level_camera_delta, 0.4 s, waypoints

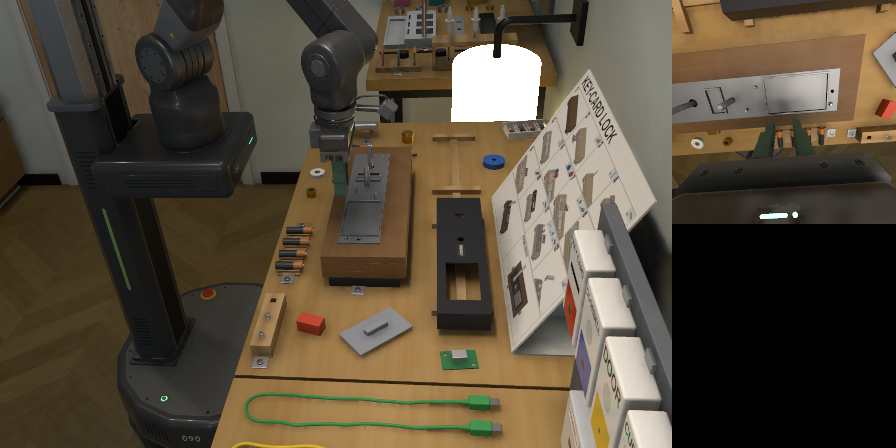R -36 595 1000, 0 100 1, -12 0 -99, 25. Camera 721, -4 56 83, 100 8 0

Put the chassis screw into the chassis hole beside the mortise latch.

R432527375499500500500
